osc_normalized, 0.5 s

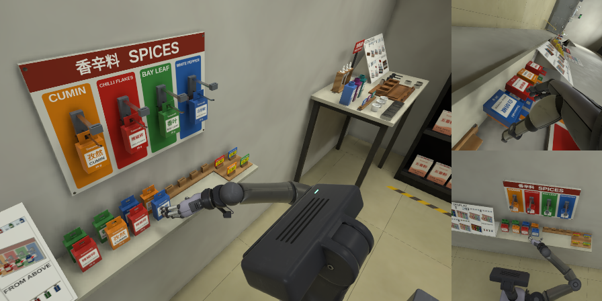R 535 -79 860, 88 0 -47, -1 100 0, 81, tips 13 -8 104, 18 86 105, 4 86 105, -11 86 102. Base. Camera 32 271 1522, 53 -61 -58, -73 -68 4

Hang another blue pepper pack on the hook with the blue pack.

[0.056, 0.027, -0.091, 0.003, -0.004, 0.003, -0.99, 0.000, 0.000, 0.000, 0.000, 0.000, 0.000, 0.000, 0.000, 0.000, 0.000, 0.000, 0.000, 0.000, 0.000, 0.000]
